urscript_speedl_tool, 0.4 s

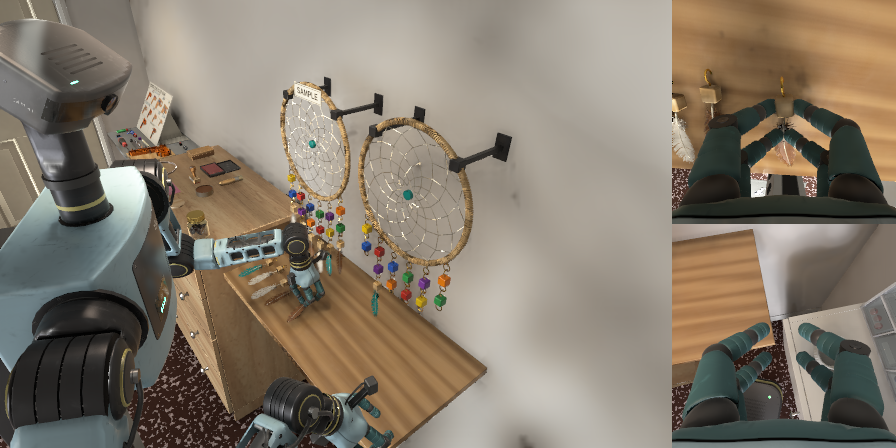R 63 712 422, 58 77 28, 43 0 -90, 29, tips 19 -22 131, 19 23 131, -19 22 131, -19 -22 131. L -84 827 890, 11 99 6, 69 -3 -73, 12, tips 19 15 130, 19 -14 131, -19 -8 128, -19 8 128. Base. Camera 874, 0 54 84, 100 1 0

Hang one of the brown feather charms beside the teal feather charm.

speedl(in_tool([0.000, 0.000, 0.000, 0.00, 0.00, 0.00]), a=5) # right
rq_move(188) # right
set_thumb([0.000, 0.000, 0.000]) # right
set_index([0.000, 0.000, 0.000]) # right
set_middle([0.000, 0.000, 0.000]) # right
set_ring([0.000, 0.000, 0.000]) # right
speedl(in_tool([0.043, 0.219, -0.064, -0.19, 1.02, 0.30]), a=5) # left
rq_move(255) # left
set_thumb([0.000, 0.000, 0.000]) # left
set_index([0.000, 0.000, 0.000]) # left
set_middle([0.000, 0.000, 0.000]) # left
set_ring([0.000, 0.000, 0.000]) # left
set_base([0.000, 0.000, 0.000])
